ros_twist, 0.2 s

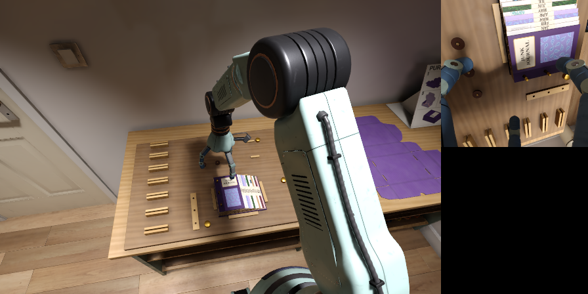R 462 133 125, -23 1 -97, -78 59 19, 121, tips 0 -68 147, 59 34 147, -60 35 147. Base. Head -9 52. Camera 43 199 765, 61 -9 -78, -15 -99 0

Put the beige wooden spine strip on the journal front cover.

twist: {linear: {x: -0.151, y: 0.176, z: -0.035}, angular: {x: -0.20, y: -0.27, z: -1.11}}
gripper: {position: 0.105}
thumb: {thumb_x: 0.000, thumb_y: 0.007, thumb_z: -0.001}
index: {index_x: -0.032, index_y: -0.018, index_z: 0.003}
middle: {middle_x: 0.030, middle_y: -0.015, middle_z: 0.003}
cmd_vel: {linear: {x: 0.000, y: 0.000}, angular: {z: 0.00}}
head: {pan: 0.00, tilt: 0.00}
